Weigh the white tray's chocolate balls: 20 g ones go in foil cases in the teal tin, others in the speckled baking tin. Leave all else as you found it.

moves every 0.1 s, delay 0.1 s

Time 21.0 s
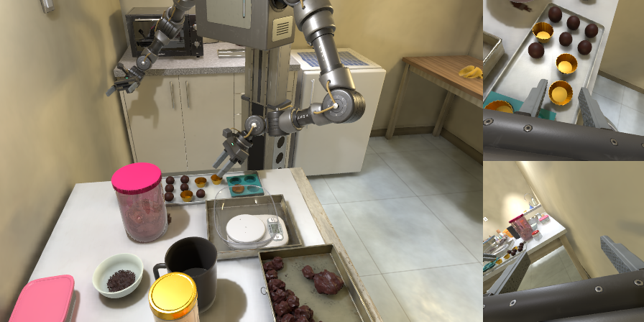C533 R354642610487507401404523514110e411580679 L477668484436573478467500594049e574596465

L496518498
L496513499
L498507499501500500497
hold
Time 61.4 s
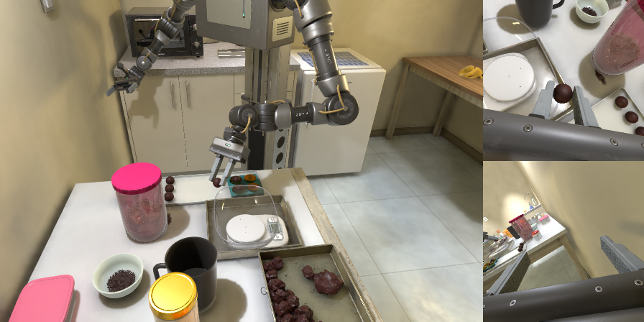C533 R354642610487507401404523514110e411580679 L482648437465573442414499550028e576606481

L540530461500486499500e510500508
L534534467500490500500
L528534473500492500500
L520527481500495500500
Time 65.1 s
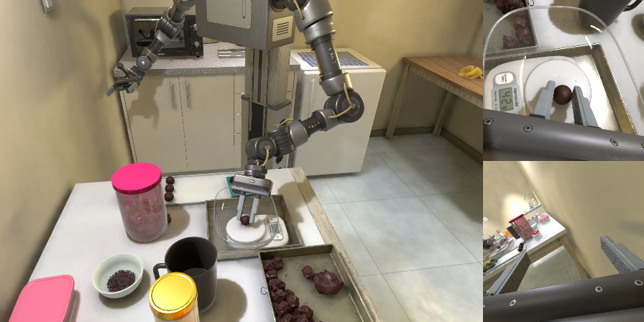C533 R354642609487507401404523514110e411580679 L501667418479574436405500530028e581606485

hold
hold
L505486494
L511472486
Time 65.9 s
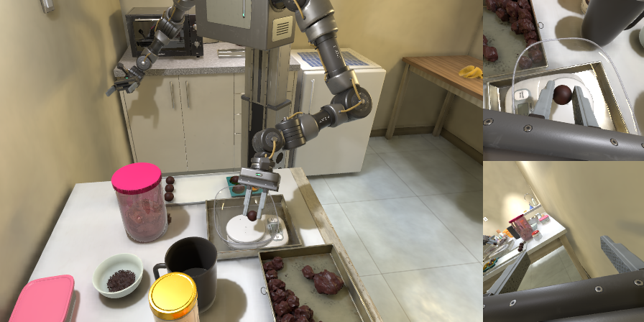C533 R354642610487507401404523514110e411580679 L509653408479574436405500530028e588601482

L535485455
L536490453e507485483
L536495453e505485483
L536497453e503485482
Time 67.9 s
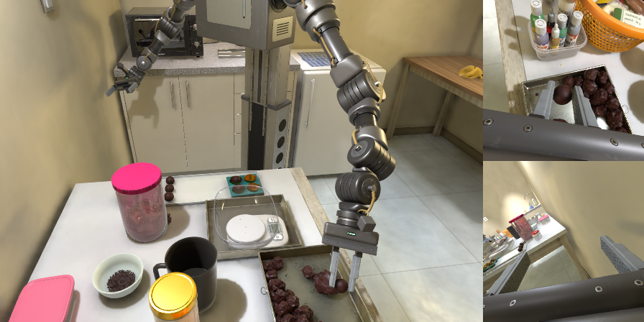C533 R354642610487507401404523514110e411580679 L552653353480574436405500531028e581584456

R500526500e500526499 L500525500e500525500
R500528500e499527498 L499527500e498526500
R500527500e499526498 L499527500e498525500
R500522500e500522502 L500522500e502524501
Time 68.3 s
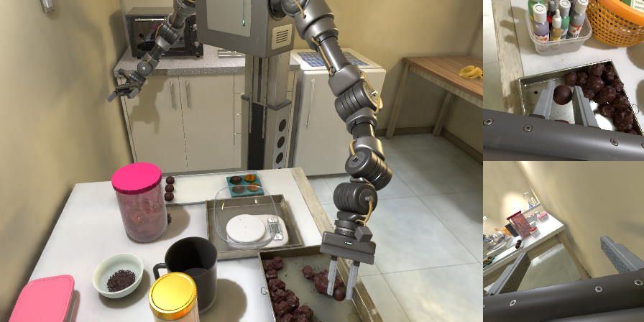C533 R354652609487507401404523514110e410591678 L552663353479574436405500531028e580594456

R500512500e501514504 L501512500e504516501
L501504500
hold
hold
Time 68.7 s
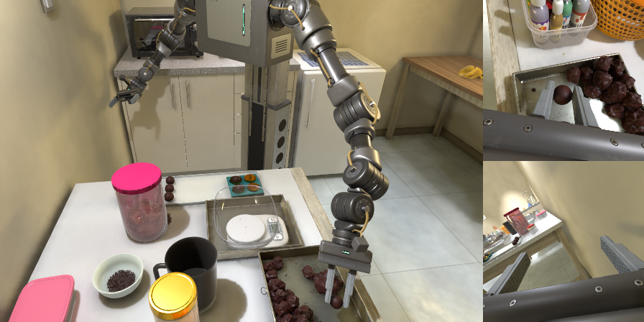C533 R354657609487507401404523514110e411595680 L552667353479574436405500531028e581599456

hold
hold
L501511499
L501520499
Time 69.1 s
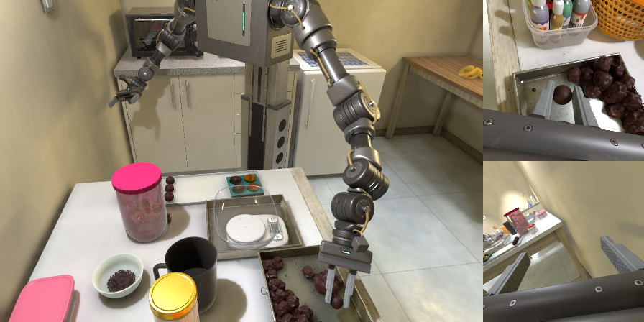C533 R354657609487507401404523514110e411594679 L552667353480574436405500531028e580598456

L500525499
L500520499499500500500
L501512499
L501505500500500500510
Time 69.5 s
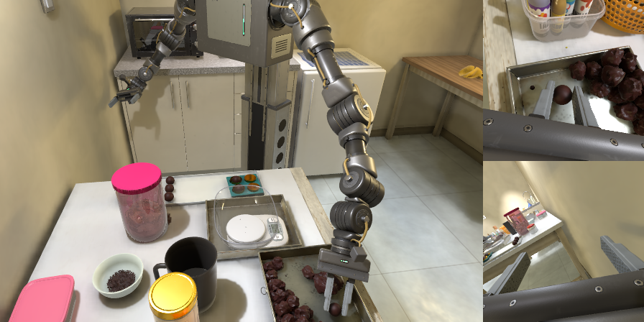C533 R354657609487507401404523514110e411594679 L552675352479574436405500531028e575600454

L501500500500500500509
hold
L500500500
hold
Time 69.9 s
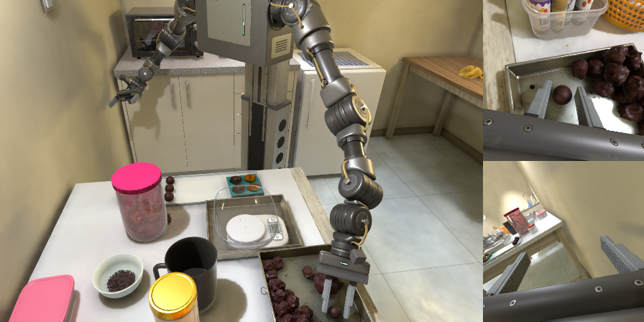C533 R354657609487507401404523514110e411594679 L552676352479574436405500531037e574600454

hold
L497483502
L494466505500501500507
L491450509
L486447515500502500500e533491511
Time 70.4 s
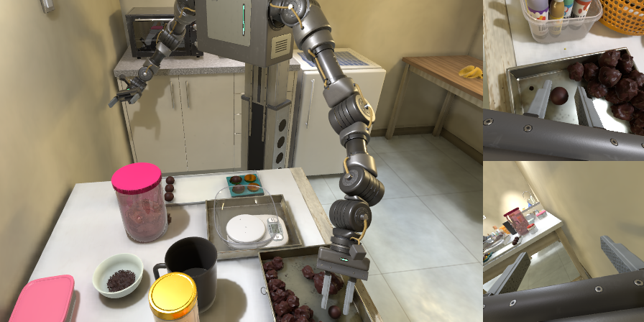C533 R354657609487507401404523514110e411594679 L551668353479574436405500531037e583598457

L476451522500504500500e527494512
L467462530500505501500e520499512
L459476537500506501500e513504513
L456487541500506501500e506509513
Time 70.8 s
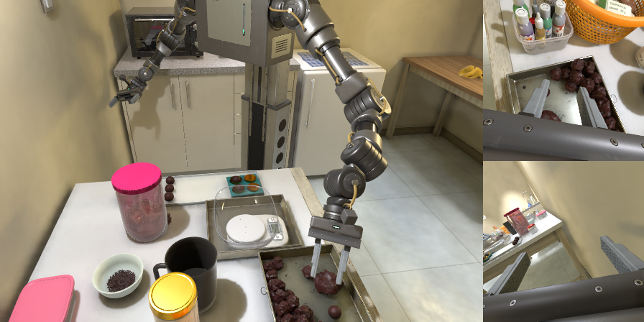C533 R354657610487507401404523514110e411595679 L543653360477573436406500535044e590597460

L453495543500507500500e500513513
L453499543500506500500
L452500542500506501500
L452501543500506501500
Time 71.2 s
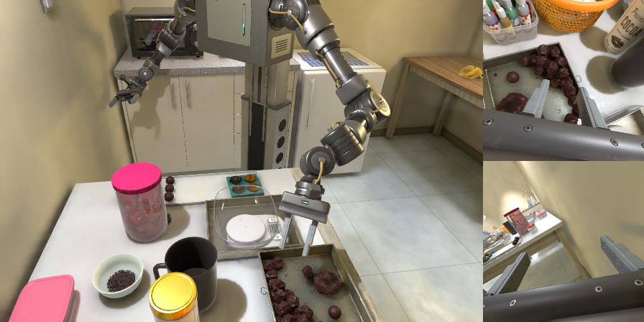C533 R354657609487507401404523514110e411594679 L526649376472573438409501542044e591601465

L454501542500507501500e488517510
L454502543500507500500e485519510
L454501542500507500500e482519509
L453501542500506500500
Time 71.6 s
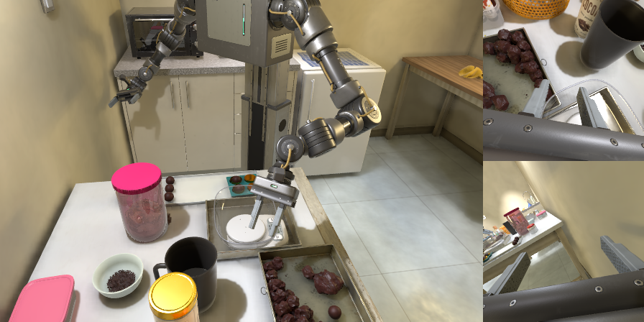C533 R354657609487507401404523514110e411595679 L506649394465573441414500550044e586609470

L453501543500506500500
L453501543500506501500
L454501543500507501500e476518511
L454501542500507501500e474518512
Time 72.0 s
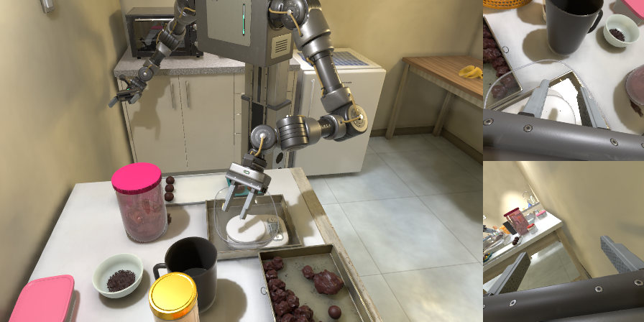C533 R354657609487507401404523514110e411594679 L489650411461572443418500557044e577615473

L454501543500506500500
L453500543499506500500
L454501543500506500500
L454501542500506500500e474507499
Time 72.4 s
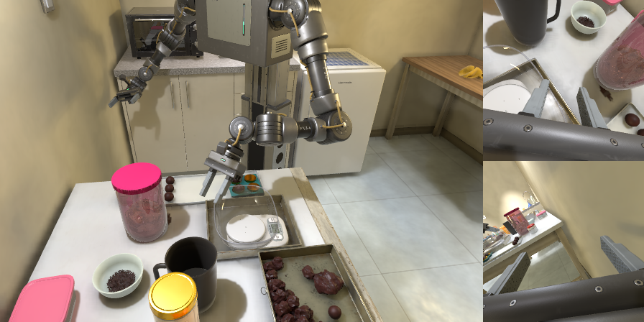C533 R354657609487507401404523514110e411594679 L473650425457572446422500563044e569620476

L454502542500506501500e472503494
L454503543499507501500
L455509542500507501500
L459518539500506500500
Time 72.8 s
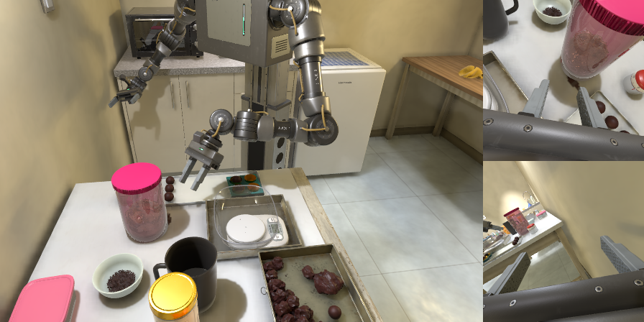C533 R354657609487507401404523514110e411594679 L454651443451572450428500570044e556620471

L464529534500505500500
L471536528500504500500
L479536521500504500500
L486530515e485506509
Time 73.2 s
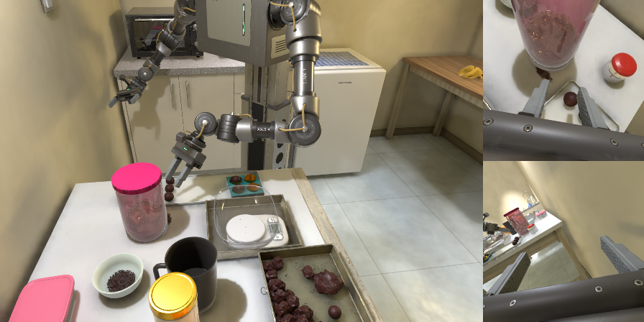C533 R354657609487507401404523514110e411594679 L440662455449572453433500574044e544619469

L493518508
hold
hold
hold
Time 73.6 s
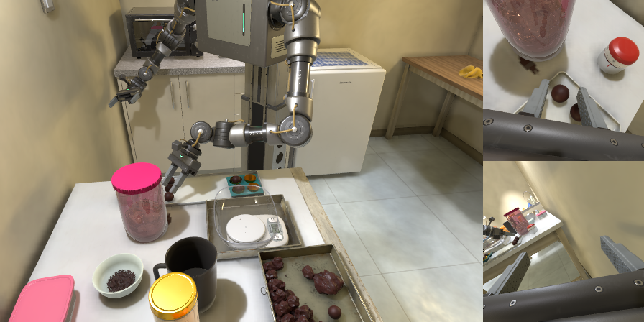C533 R354657609487507401404523514110e411594679 L438668458448572454434500575044e542620470

hold
L499510498
L497518497500500500497
L497521497
L497515498
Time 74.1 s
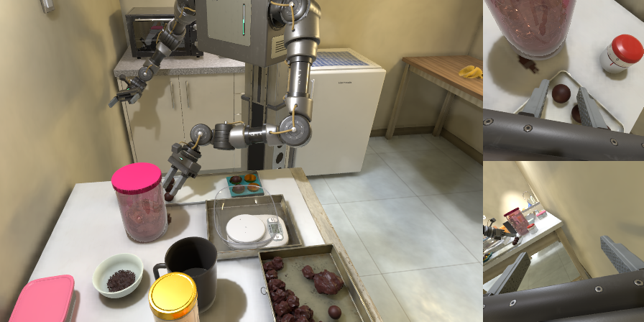C533 R354657609487507401404523514110e411594679 L437672457448572454434500575041e541621472

L499509499500500500497
hold
L500500500500500501497
hold
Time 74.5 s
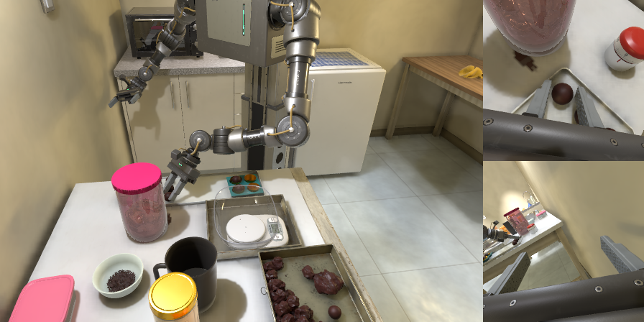C533 R354657609487507401404523514110e411594679 L436675457448572454434500575035e540621472

L500500500500500500497
hold
hold
L512490493500498500500
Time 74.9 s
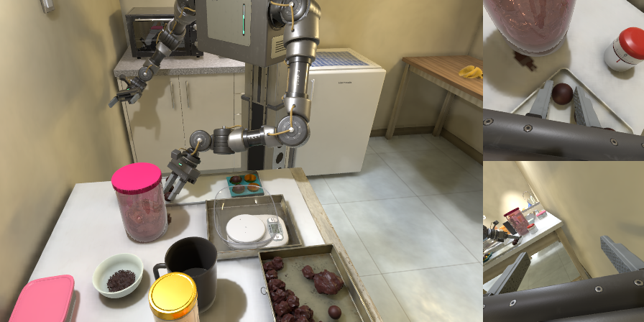C533 R354657609487507401404523514110e411594679 L436675457448571454434500575033e540621472

L525480486501495500500
L537470478501492500500
L542466477501491500500
L543464475500490500500e535489489
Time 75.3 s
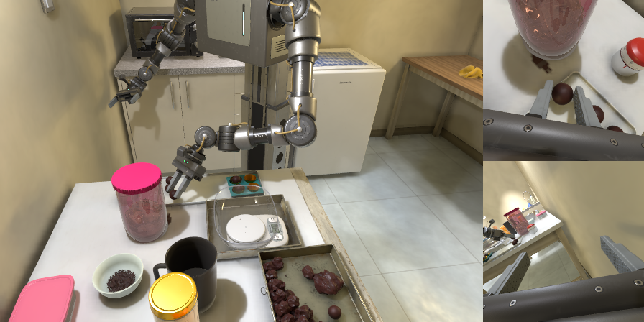C533 R354657609487507401404523514110e411594679 L446668451451572451429500570033e551618468

L543464475500490499500
L543464475500490499500
L544464475500490499500
L545469474501489500500
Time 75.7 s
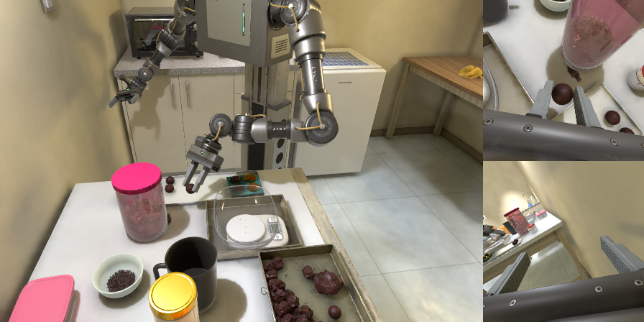C533 R354657609487507401404523514110e411594679 L460655443457572446421500562033e561616466

L547476473501489500500
L550492471500490500500
L551507471500491499500e528508533
L548523472500492499500e531499521
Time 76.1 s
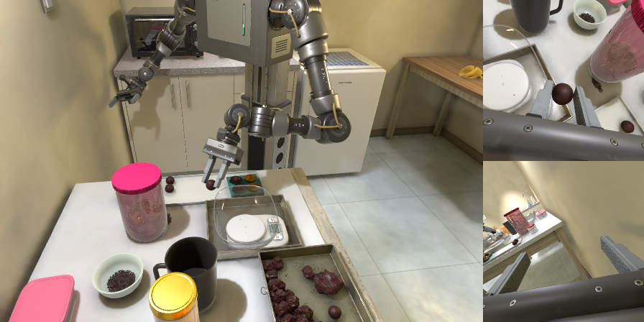C533 R354657610487507401404523514110e411594679 L480647433466573441413499550033e575622482

L543533475500493500500e529494513
L536537479500495500500e526490503
L529534483500496500500e519492502
L521527489e512495502
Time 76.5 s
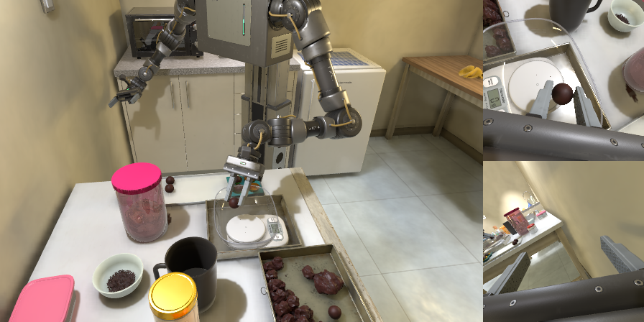C533 R354657609487507401404523514110e411594679 L496659423471573439409499542033e585619486

L514520493499498499500e507497502
L508511496
L503505498500499500509
L500500500
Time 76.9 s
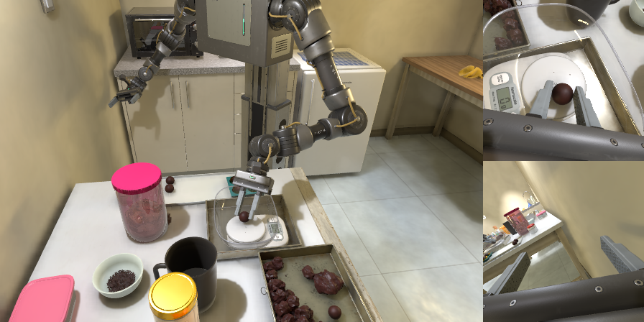C533 R354657609487507401404523514110e411594679 L501666421473573438408500540033e587619487

hold
hold
L500500500
hold
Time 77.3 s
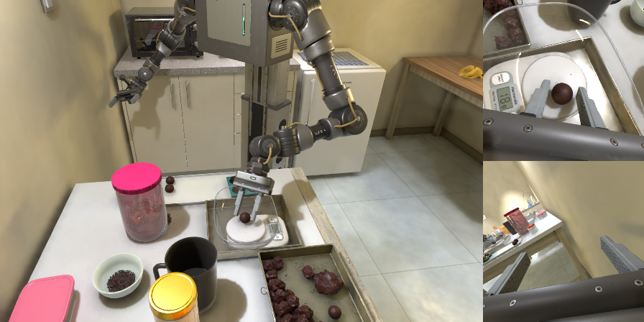C533 R354657609487507401404523514110e411594679 L501666421473573438408500540042e587619487

hold
hold
hold
hold
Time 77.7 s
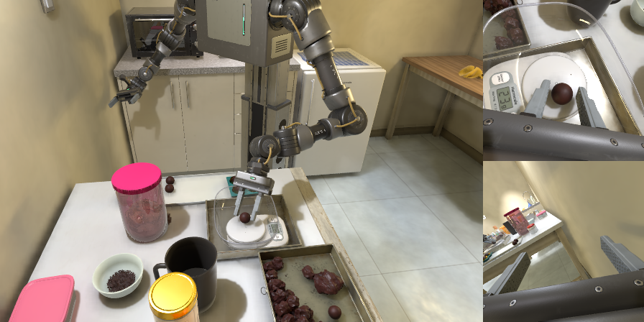C533 R354657609487507401404523514110e411594679 L501666421473573438408500540042e587619487

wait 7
L500500500500500500497
hold
hold
L500500500500500500496
hold
L500500500500500500497
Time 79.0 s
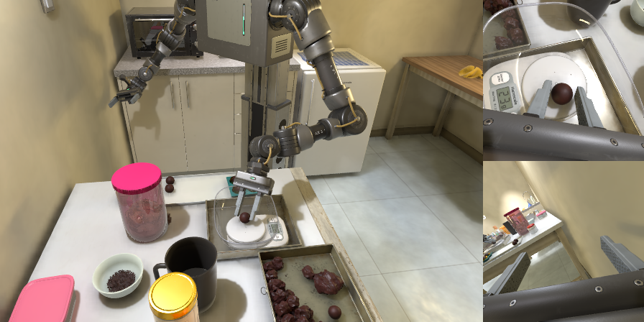C533 R354657609487507401404523514110e411594679 L501666421473573438408500540037e587619487

hold
L500500500500500500497
hold
hold
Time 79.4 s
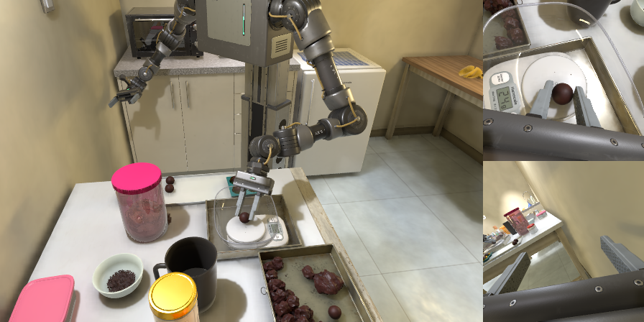C533 R354657609487507401404523514110e411594679 L501666421473573438408500540032e586619487

hold
hold
L505486492
L510471483500499500500
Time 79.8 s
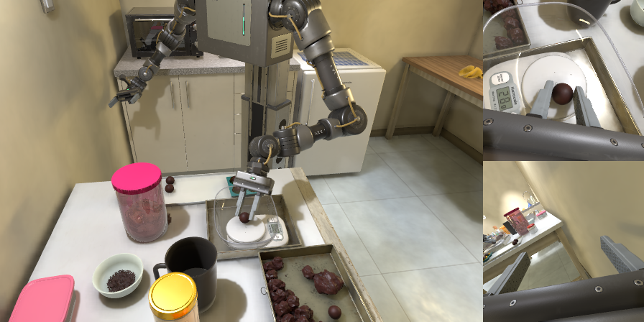C533 R354657609487507401404523514110e411594679 L501666421473573438408500540032e587619487

L517462470500497500500e499498494
L522464463500495500500e491502493
L528470455500494500500e488501489
L531477452500493499500e490496483
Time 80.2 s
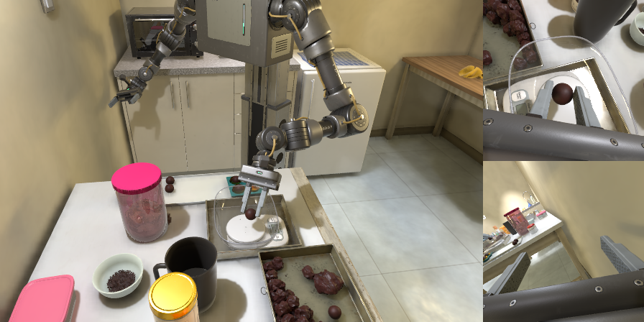C533 R354657610487507401404523514110e411595679 L507652409475573436407500536032e585618483

L532485450500493499500e493491479
L532491449500493500500e496488477
L532500449500493500500e500486478
L532509449500493500500e501485479
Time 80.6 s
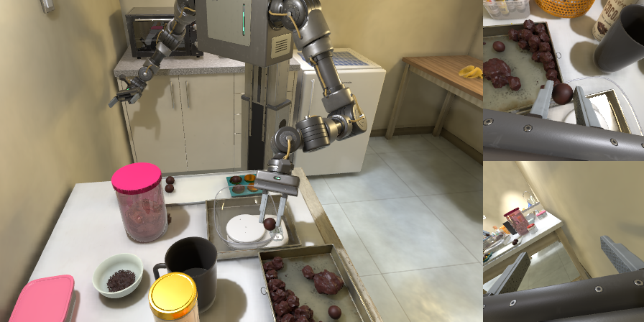C533 R354657609487507401404523514110e411595679 L519647390481573435404500528032e584614475

L530519451500494499500e499486481
L528527454500495500500e496489483
L525533459500496500500e492493485
L522535465499497500500
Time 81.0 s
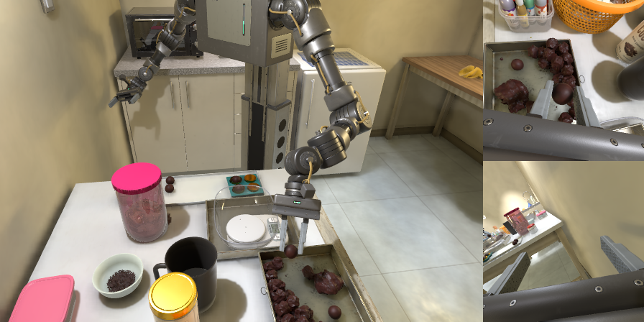C533 R354657609487507401404523514110e411594679 L529653374486574434402500521032e583610470

L518532472499498499500
L514526479
L508516488
hold
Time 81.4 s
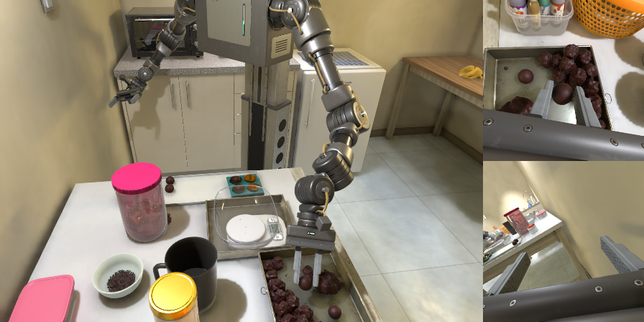C533 R354657609487507401404523514110e411594679 L537666362488574433402500518032e578608464

hold
hold
L500500501500499500500
L500502500
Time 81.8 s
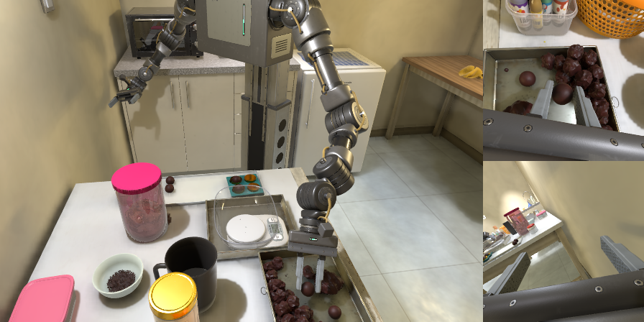C533 R354657609487507401404523514110e411594679 L537667361488573433402500518032e578608464

L500511500
L500520500
L500523500
L499519500
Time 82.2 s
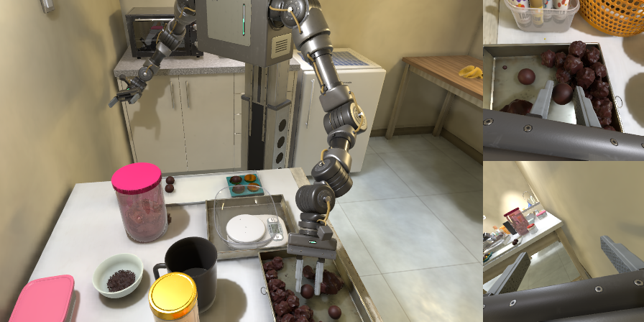C533 R354657609487507401404523514110e411594679 L537671361488573433401500517032e575609464

L500511500
L500505501500500500509
hold
L500500500
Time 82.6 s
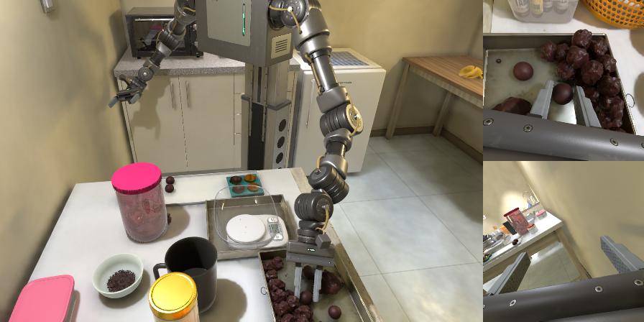C533 R354657609487507401404523514110e411594679 L537675361488573433401500517032e574610464

hold
hold
hold
L500499500
R500495500e500495500 L500494500e498497502
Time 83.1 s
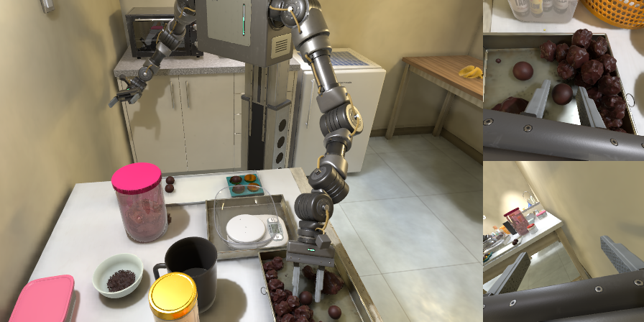C533 R354657609487507401404523514110e411594679 L537676361488573433401500517041e574610464

R500487500e500487500 L500487500e498488502
R500477500e500478501 L500478500e499480501
R500473500e501474502 L500473500e502475500
R500472500e501474502 L500472500e502476500
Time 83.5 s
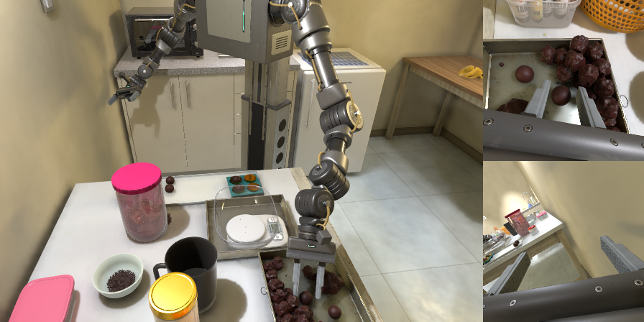C533 R354651609487507401404523514110e411588680 L537670361488573433401500517041e574604465

R501477500e500477500 L500477501e501477500
R500484500e499482497 L501485500e498480500
hold
R500499500 L500499500
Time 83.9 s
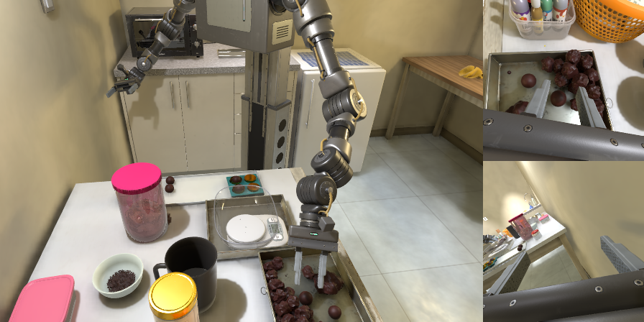C533 R354643609487507401404523514110e411581679 L537662361489573433401500517041e574596464

hold
hold
hold
L492486508500502500500
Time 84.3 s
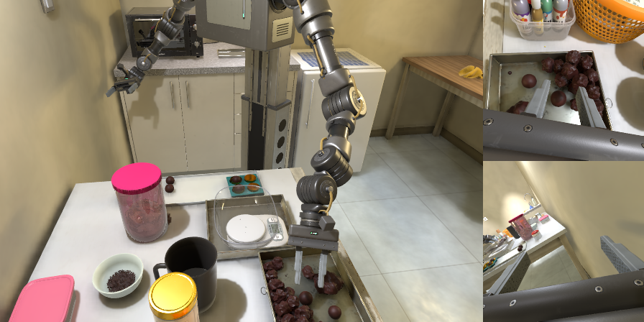C533 R354643609487507401404523514110e411581679 L537662361488573433401500517041e574597465

L483475518500504500500
L472470530500506500500
L465476538500507500500e513508518
L459483544500508500500e507511520
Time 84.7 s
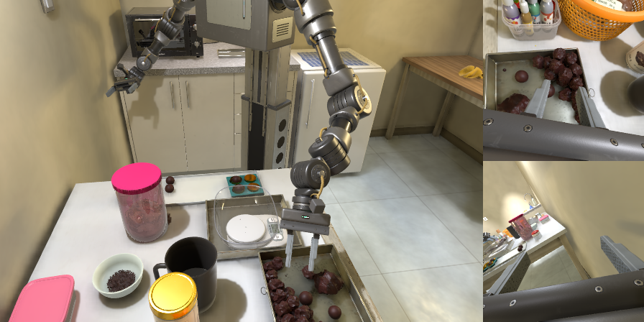C533 R354643609487507401404523514110e411581679 L528652371484573434403500524041e580598469

L457489545500509500500e503512519
L456493546500509501500e501511517
R500500500 L456496546500509501500e499511516
L456497547500509500500e496511515
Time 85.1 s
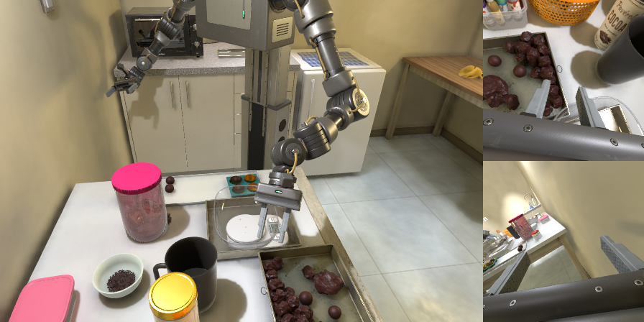C533 R354643609487507401404523514110e411581679 L512649388476573436406500534041e580602476

L456498547499509500500e494511513
L456498547499509500500e492510512
L456498547500509501500e491510511
L456497546500509501500e488509509
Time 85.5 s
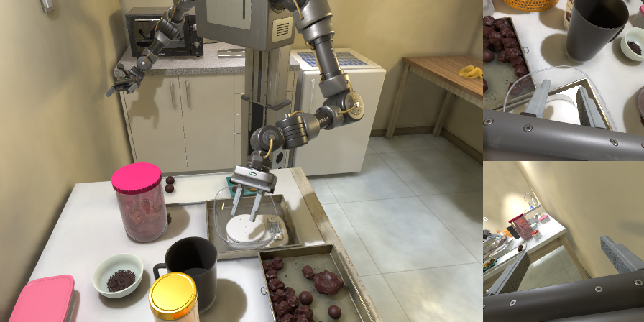C533 R354643609487507401404523514110e411581679 L495648406469573438411500545041e578606481

L456497546500509501500e487509508
L457497546500509500500e485508506
L456497547500509500500e483508503
L456498547500509500500e481507501
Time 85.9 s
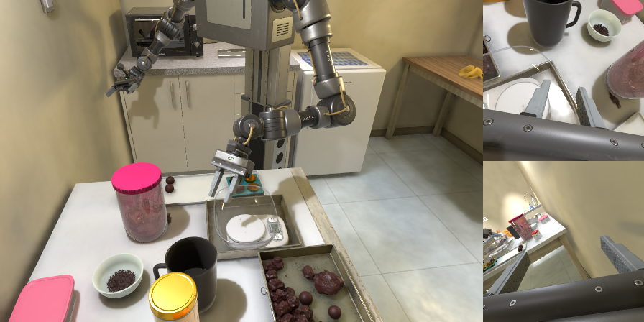C533 R354643609487507401404523514110e411581679 L481647422463572442416500554041e574609483

L456498547500509500500e478506498
L457498547500509500500e476504496
L457499546499508501500e472503494
L458505546499508501500
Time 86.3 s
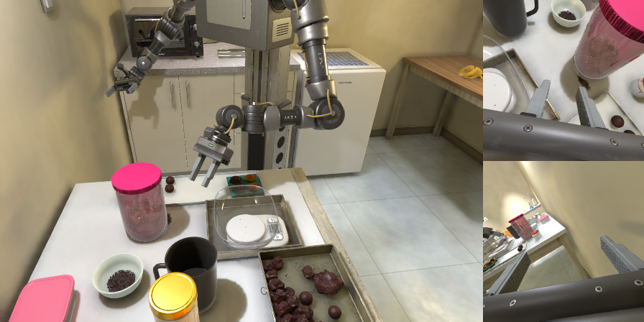C533 R354643609487507401404523514110e411581679 L464646440456572447423500563041e566611482

L459513545500508500500
L460523543500507500500
L462530540500507500500
L467535536500506500500e470511519
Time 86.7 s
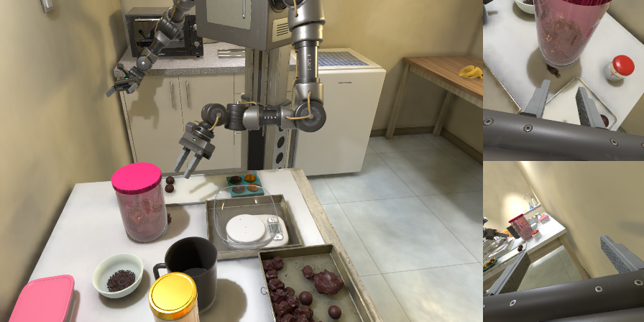C533 R354643609487507401404523514110e411581679 L447654458451572451430500571041e550613482

L471536533500505500500e473511523
L477532526500503501500
L483526520500503500500
L491516511
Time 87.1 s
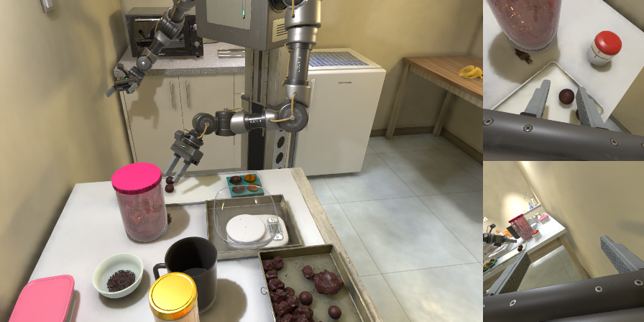C533 R354643610487507401404523514110e411581679 L438665468448571453433500574041e542616489

hold
L500501500
hold
hold
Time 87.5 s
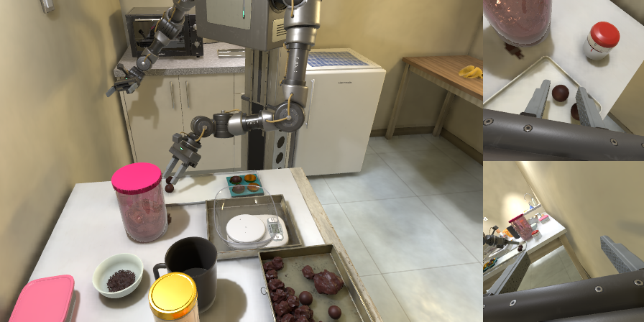C533 R354643609487507401404523514110e411581679 L436668470448572454434501575041e540617491

hold
L498509498
L497518497500500501497
L497521497
L498516498500500500497
